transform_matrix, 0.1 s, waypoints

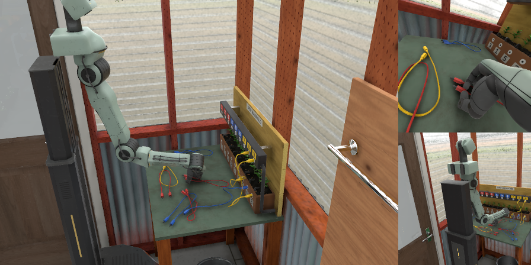R 489 2 3, -29 19 -94, 56 83 0, 0, tips 22 42 129, 24 67 132, 8 54 76, -14 52 68. Base. Camera 235 -1622 1121, 17 88 -45, 98 -20 -2
matrix: -0.780 0.556 -0.286 0.489 0.523 0.831 0.189 0.002 0.343 -0.002 -0.939 0.003; gripper: 0.000; thumb: 0.022 0.042 0.129; index: 0.024 0.067 0.132; middle: 0.008 0.054 0.076; ring: -0.014 0.052 0.068
base: 0.000 0.000 0.000

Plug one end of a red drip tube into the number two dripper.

matrix: -0.776 0.563 -0.284 0.489 0.530 0.827 0.191 0.002 0.342 -0.003 -0.940 0.003; thumb: 0.022 0.038 0.129; index: 0.024 0.073 0.130; middle: 0.008 0.053 0.087; ring: -0.014 0.049 0.076
base: 0.000 0.000 -0.001
